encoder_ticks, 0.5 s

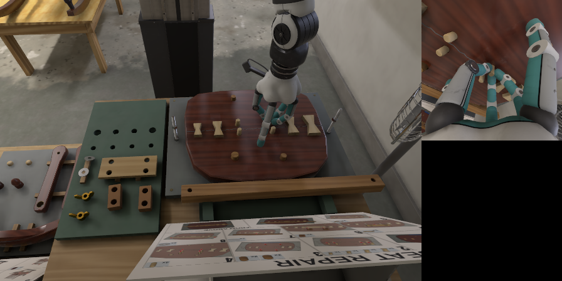R joints -32 52 106 -3 21 -45, 485 266 912, 3 0 -100, 16 99 0, 7, tips 0 -11 146, 89 -29 146, 7 9 146, -7 10 146, -89 -29 145. Torso joints 868. Base. Camera 958 70 1435, -61 4 -79, 6 100 1
1679,2637,3250,2014,2289,1531,7,0,-11,146,89,-29,146,7,9,146,-7,10,146,-89,-29,145,868,0,0,2048

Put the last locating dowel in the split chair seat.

1679,2647,3244,2013,2284,1532,0,0,-8,144,89,-29,146,4,7,145,-4,7,144,-90,-29,145,868,0,0,2048
